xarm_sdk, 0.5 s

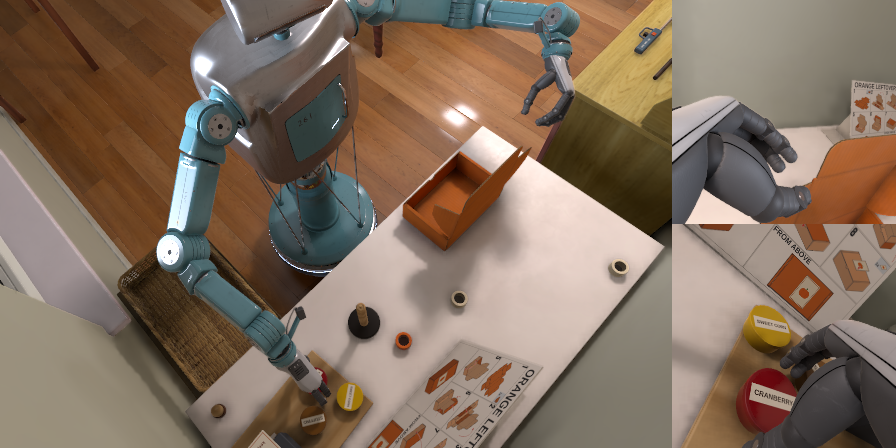R 565 -478 846, 0 0 -100, 99 -15 0, 80, tips 15 -1 125, 21 94 126, 4 94 125. L 574 301 1091, -9 -82 -56, -99 12 0, 26, tips 15 -26 124, 21 -67 126, 4 -68 125. Base. Camera 796 -459 2021, -37 24 -90, 72 69 -11
right.set_servo_cartesian([564.7, -477.8, 846.4, -179.9, -0.1, 81.6])
right.set_gripper_position(712)
right.move_thumb(15.2, -1.1, 124.7)
right.move_index(20.9, 94.2, 125.6)
right.move_middle(3.9, 94.3, 125.4)
left.set_servo_cartesian([573.7, 301.3, 1091.5, -179.8, -56.1, -96.8])
left.set_gripper_position(234)
left.move_thumb(15.1, -25.9, 124.0)
left.move_index(21.2, -67.0, 125.6)
left.move_middle(4.0, -67.5, 125.0)
base.move(0.0, 0.0, 0.0)

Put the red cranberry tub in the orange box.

right.set_servo_cartesian([565.2, -477.9, 835.2, -180.0, -0.1, 81.6])
right.set_gripper_position(387)
right.move_thumb(15.3, 12.7, 124.8)
right.move_index(20.9, 79.0, 125.7)
right.move_middle(3.9, 81.9, 125.5)
left.set_servo_cartesian([573.5, 301.5, 1091.7, -179.9, -56.1, -96.7])
left.set_gripper_position(239)
left.move_thumb(15.2, -25.5, 124.4)
left.move_index(21.2, -67.2, 125.7)
left.move_middle(4.0, -67.4, 125.3)
base.move(0.0, -0.1, 0.0)
